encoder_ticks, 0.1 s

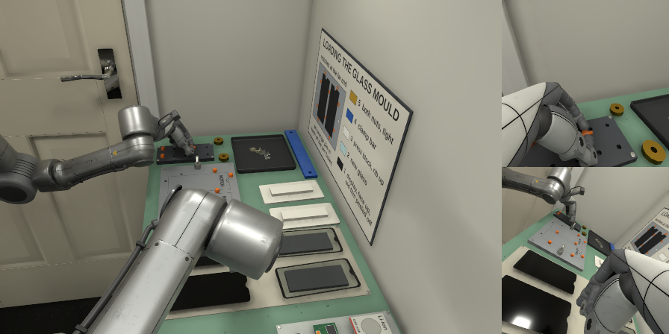R joints 54 44 -52 102 86 -56 -23, 639 -58 92, 2 12 -99, 17 98 12, 0, tips 22 47 87, 19 51 134, 7 47 80, -11 44 72. L joints 4 13 -4 109 -30 -85 105, 568 444 8, 57 4 -82, 2 -100 -4, 1, tips 18 -38 122, 19 -62 124, 7 -47 77, -11 -44 68. Torso joints 721. Base. Camera 581 -498 611, 14 80 -58, 99 -15 2
2664,2546,1452,3204,3021,1406,1784,0,22,47,87,19,51,134,7,47,80,-11,44,72,2095,2198,2008,3291,1707,1076,3237,1,18,-38,122,19,-62,124,7,-47,77,-11,-44,68,721,0,0,2048

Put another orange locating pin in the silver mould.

2664,2546,1452,3204,3021,1406,1784,0,23,48,87,19,52,135,7,47,80,-11,43,72,2100,2227,1983,3301,1715,1053,3167,0,18,-39,122,19,-60,123,7,-47,77,-11,-44,68,721,0,0,2048
